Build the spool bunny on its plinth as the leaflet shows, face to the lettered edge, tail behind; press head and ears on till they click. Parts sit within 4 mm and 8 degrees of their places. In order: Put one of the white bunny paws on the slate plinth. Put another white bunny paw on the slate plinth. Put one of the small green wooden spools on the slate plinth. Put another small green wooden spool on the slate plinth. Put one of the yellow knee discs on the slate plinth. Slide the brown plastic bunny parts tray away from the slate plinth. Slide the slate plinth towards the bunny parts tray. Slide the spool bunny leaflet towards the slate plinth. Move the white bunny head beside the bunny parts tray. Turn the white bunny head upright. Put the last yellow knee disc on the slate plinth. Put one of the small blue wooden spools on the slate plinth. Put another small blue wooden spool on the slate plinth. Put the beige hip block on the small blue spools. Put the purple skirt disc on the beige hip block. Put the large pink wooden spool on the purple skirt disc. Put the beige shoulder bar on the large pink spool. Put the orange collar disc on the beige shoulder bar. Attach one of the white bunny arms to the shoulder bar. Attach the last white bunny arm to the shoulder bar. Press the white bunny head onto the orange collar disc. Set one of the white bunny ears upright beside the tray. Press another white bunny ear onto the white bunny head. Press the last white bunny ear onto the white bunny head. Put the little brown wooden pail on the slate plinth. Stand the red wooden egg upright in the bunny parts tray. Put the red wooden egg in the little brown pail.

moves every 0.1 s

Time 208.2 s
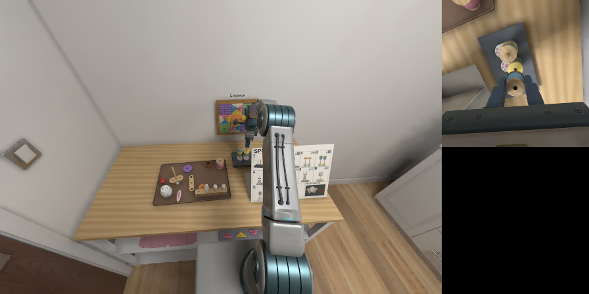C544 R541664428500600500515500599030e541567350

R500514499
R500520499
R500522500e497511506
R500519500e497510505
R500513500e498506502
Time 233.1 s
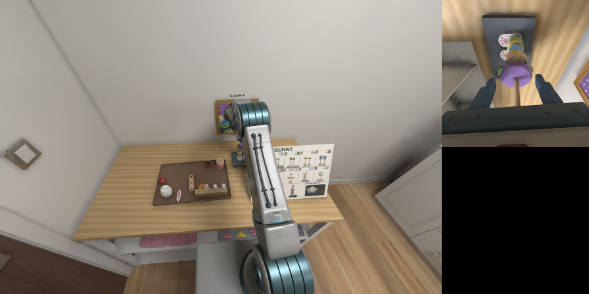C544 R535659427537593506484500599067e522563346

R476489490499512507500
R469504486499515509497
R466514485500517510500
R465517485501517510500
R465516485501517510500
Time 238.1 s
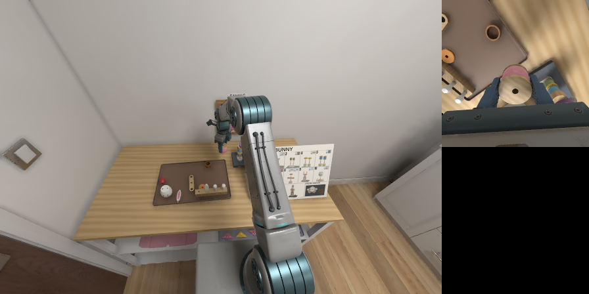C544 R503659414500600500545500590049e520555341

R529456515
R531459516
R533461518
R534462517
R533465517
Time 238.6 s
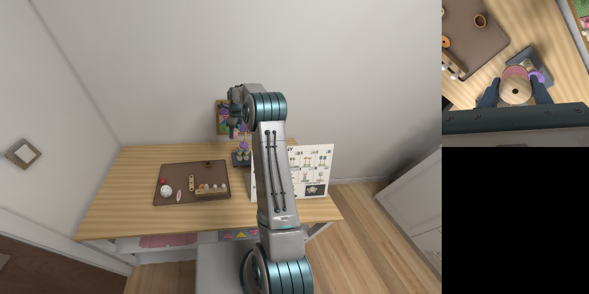C544 R520636423500600500545500590049e529552339

R529469514
R521477511
R514484508
R508491505
R505495503
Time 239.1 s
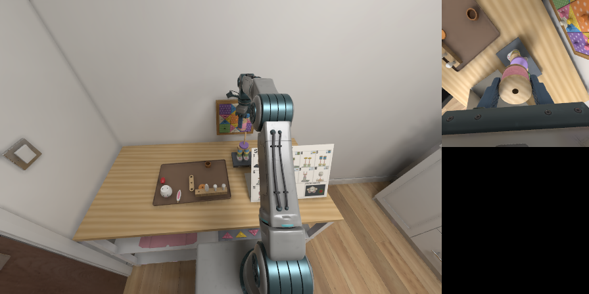C544 R529625428500600500545500590049e533554341

hold
hold
hold
R508503498
R516506497
R517511497
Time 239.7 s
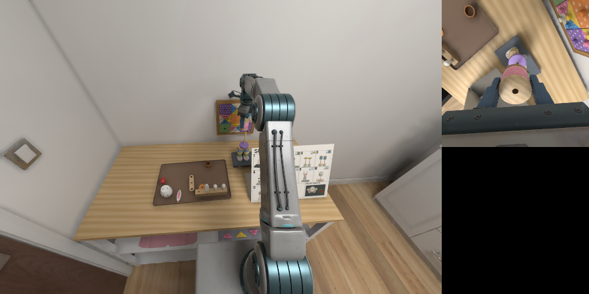C544 R533626427500600500544500590049e535554341

R511515498
R504516499e499502501
R502513499e497502501
R500509499
R500509499
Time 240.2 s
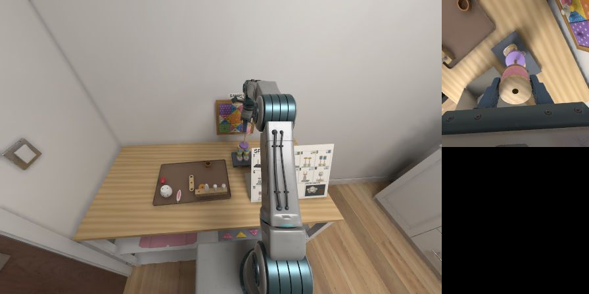C544 R536632427500600500545500590049e535555342

R500511500
R500515500
R500521500
R500525500
R500527499
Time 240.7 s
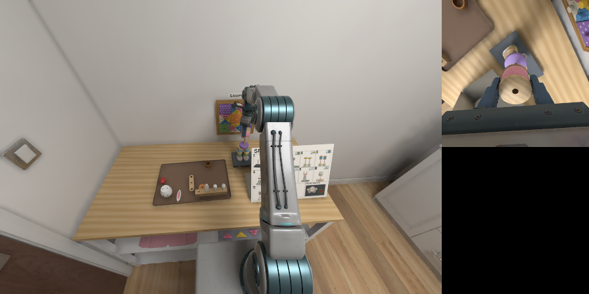C544 R536640427500600500545500590049e535557343

R500527499
R500527499
R500526500
R500521500
R500514500
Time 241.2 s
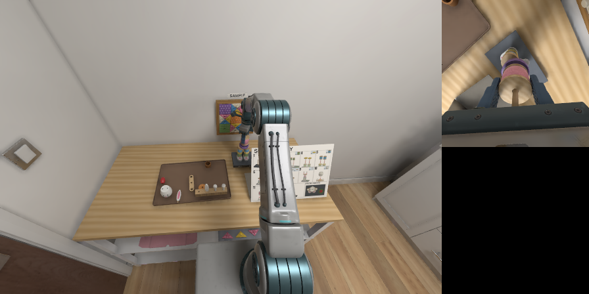C544 R536654427500600500545500590049e535561346

R500507499
hold
hold
hold
R500500499500500501510
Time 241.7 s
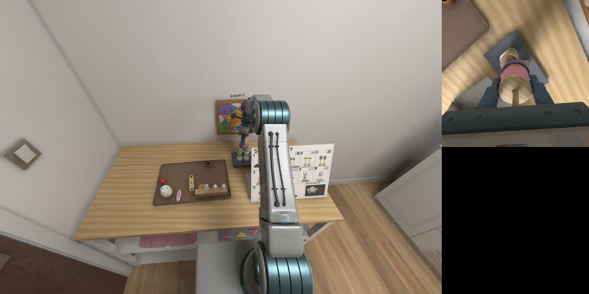C544 R536656427500600500545500590050e535562347

hold
R500499500
hold
hold
hold
R500494500
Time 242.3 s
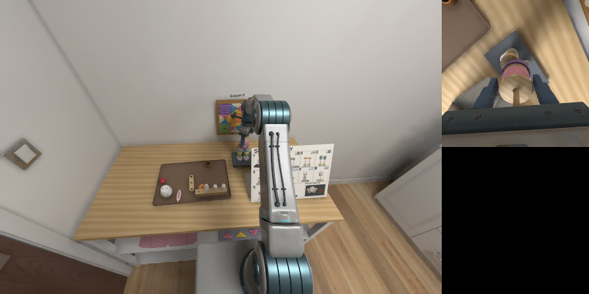C544 R536656427499600500545500590059e536562347

R500487500
R500479500
R500474500
R500464500
R498456499500501500500
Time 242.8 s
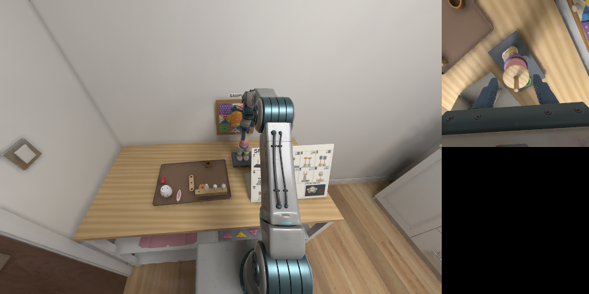C544 R536645427499600500545500590059e536558344

R490452495500504499500
R479457488499507499500
R466479480499511500500
R459503474500514500481
R457522472500515500500
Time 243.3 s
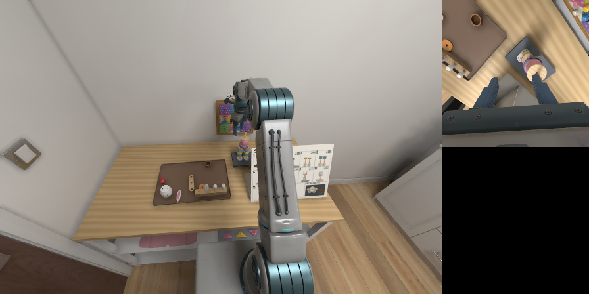C544 R524631419500600500557500582058e529548336

R458529474500514500500
R460533475500514500500
R460533475500514500500
R459532474500514500500
R459532474500514500500
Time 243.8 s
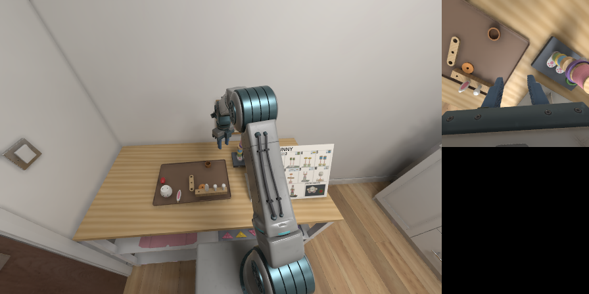C544 R501648405500600500577500564040e518546332

R460533474500514500500
R460533474500514500500
R460532475500513500500
R459532475500513500500
R459533475500514500500e466513496
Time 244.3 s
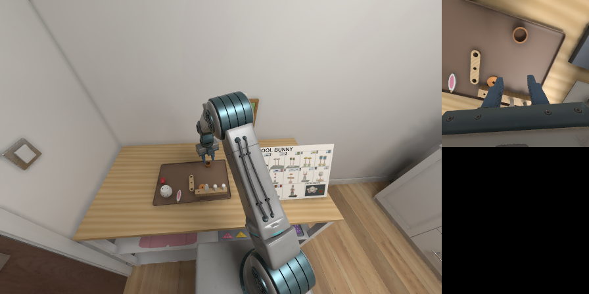C544 R483663394500600500589500546040e505549330

R460533474500514500500
R460533474500514500500
R461532475500513500500
R463532477500512500500
R468530480500511500500
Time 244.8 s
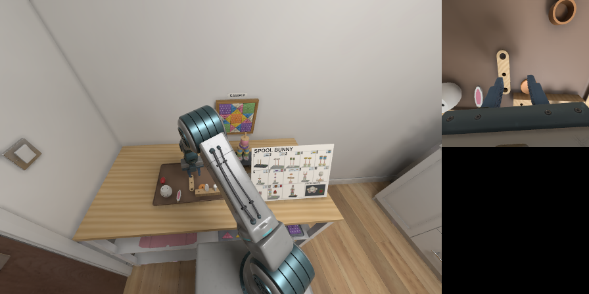C544 R461681380500600500598500522040e488557327

R480526487500507500500
R491520494500503500500
R497513498500501500500
R498507499
R499503500
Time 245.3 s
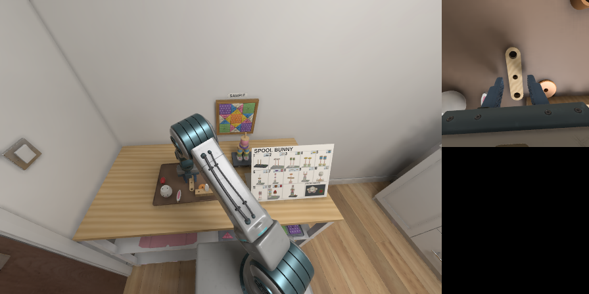C544 R457689378500600500599500517040e482564328

hold
R501500500
hold
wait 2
R500506500
R500513500
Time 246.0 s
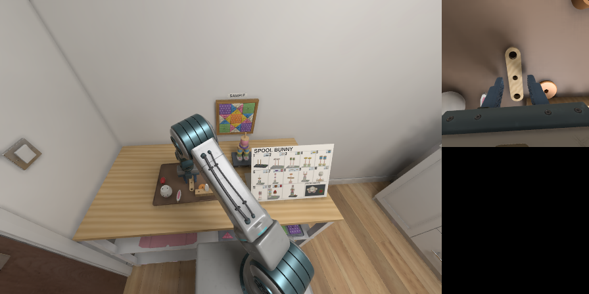C544 R457690378500600500599500517040e482564328

R500516500
R500513500
R500507500
hold
hold
R500499499500500500460
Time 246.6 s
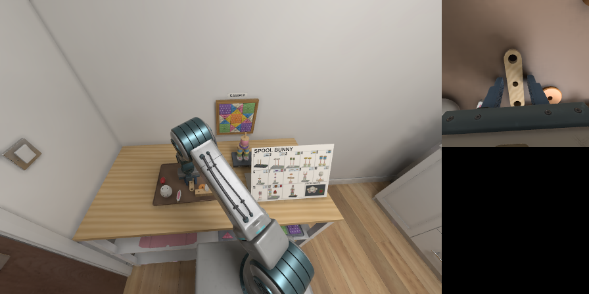C544 R457695378500600500599500517040e481568330

hold
R500500500
hold
hold
hold
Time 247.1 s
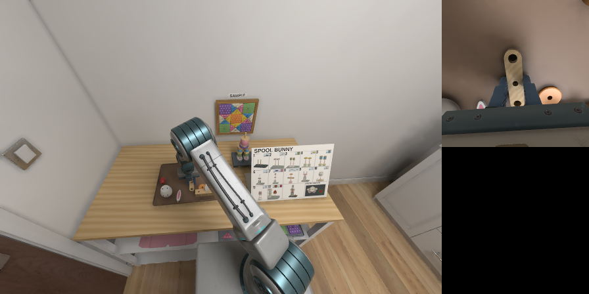C544 R457695378500600500599500517025e481568330

hold
hold
R500494500
R501486500
R504475502500498500500
R509467505500495500500
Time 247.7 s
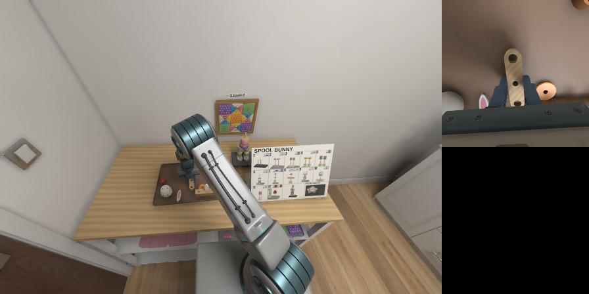C544 R458688378500600500598500519025e482564328

R520464512500489501500
R530466516500484500500
R537470519500481500500
R537472519500480500500
R538473520499480500500
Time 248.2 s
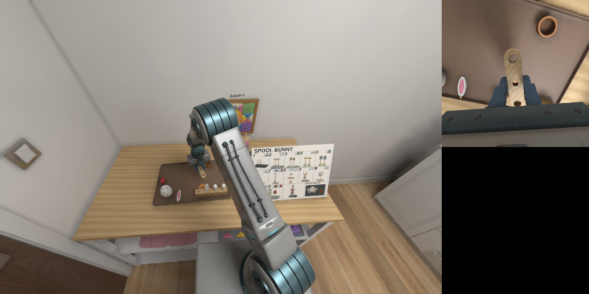C544 R471674386500600501590500543025e496553329

R538473520499480500500
R537473520500481500500
R537472520500481500500
R537472520500480500500
R538473520500480500500
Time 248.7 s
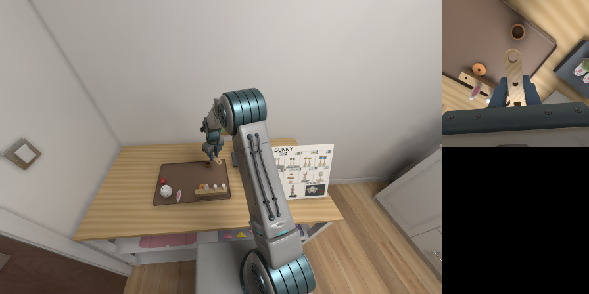C544 R492658396500600500568500574025e512547331

R538474519500480500500
R537473520500480501500
R537473520499480501500
R538473520500480500500e521497501
R538473520500480500500
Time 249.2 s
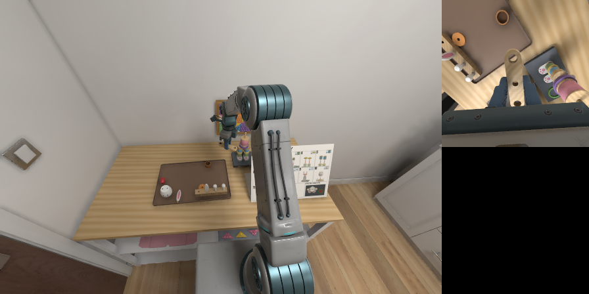C544 R511645406500600500538500592025e525545331

R537473520500480500500
R538473520500481500500
R537473520500481500500
R535474518500481500500
R532477517500483500500
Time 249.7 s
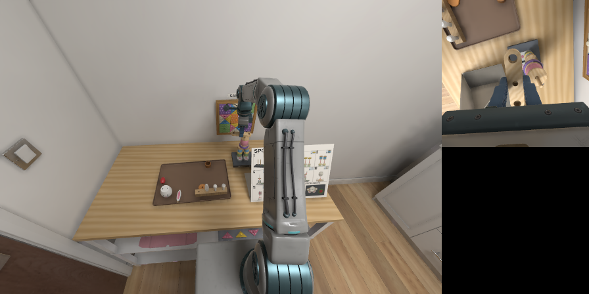C544 R529631416500600500506500600025e536545333

R525483513500487500500
R516489509500491500500
R509494505500495500500
R505496503
R503498501500499500500
